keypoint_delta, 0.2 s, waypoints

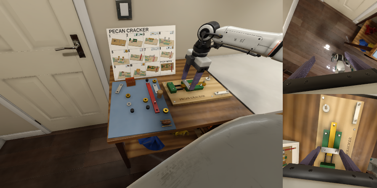R 262 385 464, 0 100 0, 18 0 -98, 84. L -440 249 -12, 0 100 1, 66 0 76, 128. Base. Head -29 46. Camera 439, 0 72 70, 100 0 0

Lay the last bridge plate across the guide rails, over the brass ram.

R480470500520500462480500538 L500500499 B500500500 E502500
